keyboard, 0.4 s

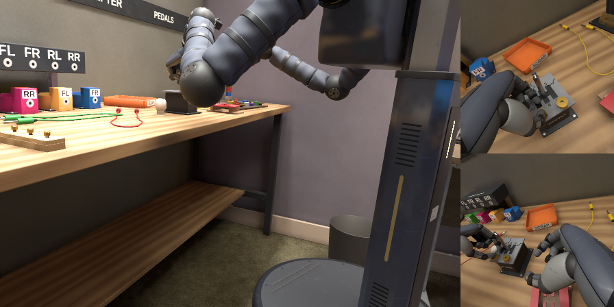R -35 -11 1232, -33 57 -75, -92 0 40, 17, tips 15 25 125, 15 69 125, 6 44 74, -10 40 66, -21 39 60. L -137 35 1092, 17 94 30, 86 1 -51, 2, tips 16 -39 120, 15 -68 126, 6 -43 74, -10 -40 66, -22 -39 59. Base. Camera 882, 1 22 97, 100 -7 0

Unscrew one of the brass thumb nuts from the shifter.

R> x1 L> z17 thumb 8 -30 2 index 0 7 0
